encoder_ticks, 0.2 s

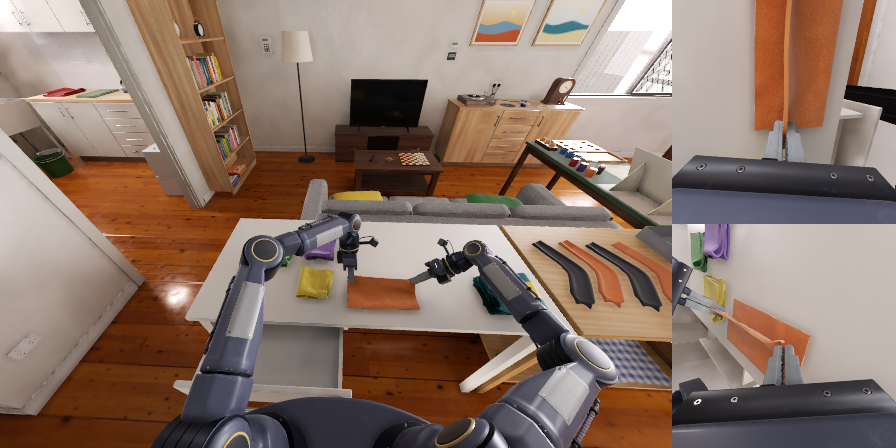R joints 58 83 82 70 -56 80 -10, 546 -259 901, 0 70 -71, 32 -67 -67, 2. L joints -3 82 45 48 -49 90 -48, 540 -27 898, -36 -9 -93, -93 1 36, 3. Torso joints 575. Base. Camera 58 3 1596, 75 4 -66, 5 -100 0
2705,2990,2976,2847,1412,2960,1931,2,2018,2983,2557,2592,1495,3068,1498,3,575,0,0,2048

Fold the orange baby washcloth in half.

2680,2984,2944,2823,1408,2947,2010,0,2000,3029,2551,2499,1503,3109,1454,6,575,0,0,2048
